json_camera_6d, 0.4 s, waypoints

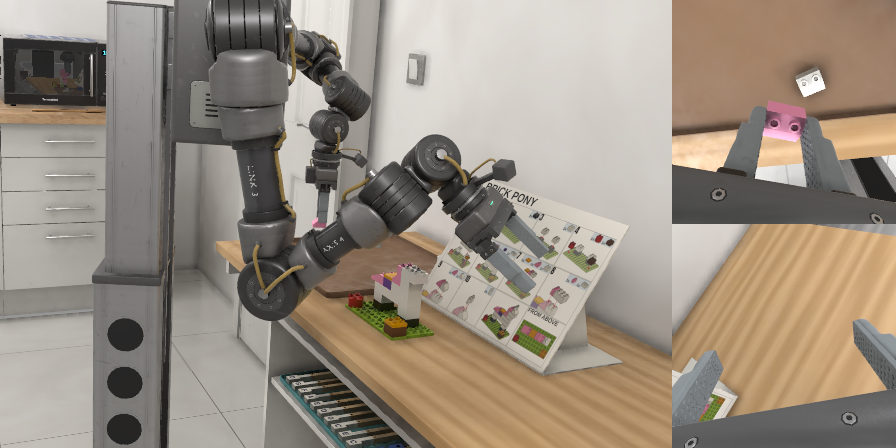R 285 60 1170, 71 70 0, -37 37 -85, 110. L -33 -20 1878, -8 97 24, 10 25 -96, 30. Base. Camera 566, 7 -97 -24
{"right": {"position": [0.285, 0.060, 1.170], "rotation": [0.596, -0.605, -0.528, -0.372, 0.375, -0.849], "gripper": 0.110}, "left": {"position": [-0.033, -0.020, 1.878], "rotation": [0.992, 0.053, 0.115, 0.098, 0.249, -0.963], "gripper": 0.030}, "base": [0.000, 0.000, 0.000]}

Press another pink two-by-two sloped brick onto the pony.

{"right": {"position": [0.284, 0.059, 1.171], "rotation": [0.596, -0.605, -0.529, -0.372, 0.376, -0.849], "gripper": 0.110}, "left": {"position": [0.035, -0.020, 1.753], "rotation": [0.939, 0.152, -0.308, -0.335, 0.203, -0.920], "gripper": 0.000}, "base": [0.000, 0.000, 0.000]}
